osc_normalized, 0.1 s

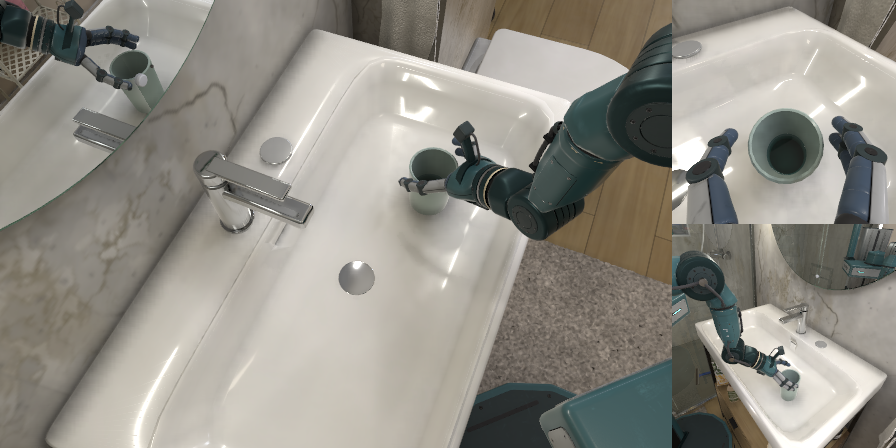R 541 89 109, 79 21 -58, 26 -97 0, 94, tips 0 -55 123, 10 54 123, -10 53 123. Camera 147 346 798, 45 -10 -89, -34 -94 -7

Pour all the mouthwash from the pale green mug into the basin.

[0.001, -0.001, -0.053, 0.000, 0.000, 0.000, -0.66, 0.000, 0.000, 0.000, 0.000, -0.016, 0.000, 0.000, -0.012, 0.000]
